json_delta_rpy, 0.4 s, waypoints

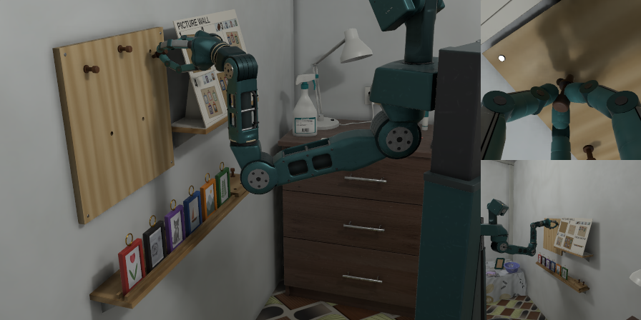R 577 304 1285, 89 46 -2, -41 77 -50, 9, tips 0 -12 152, 11 7 152, -11 7 151. Base. Camera -629 1132 1473, 71 -63 -32, -67 -74 -4

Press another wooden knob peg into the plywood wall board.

{"arm": {"position": {"x": 8.0, "y": 3.7, "z": 0.8}, "rotation": {"roll": 0.0, "pitch": -0.1, "yaw": 0.0}, "grip": 0.00, "thumb": {"thumb_x": 0.0, "thumb_y": 12.2, "thumb_z": -6.8}, "index": {"index_x": -13.1, "index_y": -10.1, "index_z": -9.1}, "middle": {"middle_x": 13.5, "middle_y": -9.0, "middle_z": -8.1}}, "base": {"forward": 0.1, "left": 0.0, "turn_left": 0.0}}
